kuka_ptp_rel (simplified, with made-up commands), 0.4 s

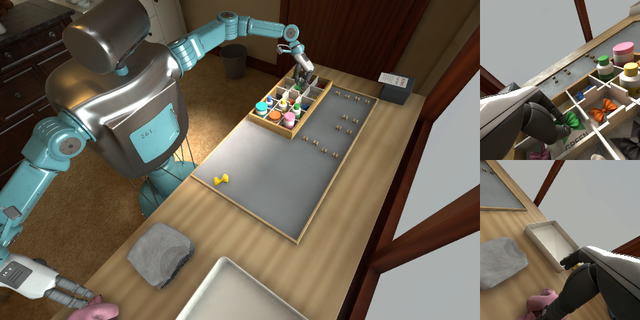R joints 12 65 48 122 82 -102 6, 417 -458 212, 0 0 -100, 99 17 0, 96, tips 15 -12 123, 21 106 124, 4 106 125. L joints 126 99 -115 77 115 -55 -27, 455 612 73, 0 -21 -98, -100 0 0, 0, tips 15 -36 124, 17 -55 125, 7 -45 63. Torso joints 154. Base. Camera 803 -276 763, -39 44 -81, 81 59 -7

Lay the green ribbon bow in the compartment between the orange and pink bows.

L: PTP_REL {A1 -2.19, A2 -1.34, A3 -4.87, A4 -1.43, A5 5.38, A6 5.64, A7 -4.54}
L: GRIP(0.2)
L: SET_thumb({thumb_x 1.3, thumb_y 0.2, thumb_z -0.6})
L: SET_middle({middle_x 0.0, middle_y -1.0, middle_z 0.2})
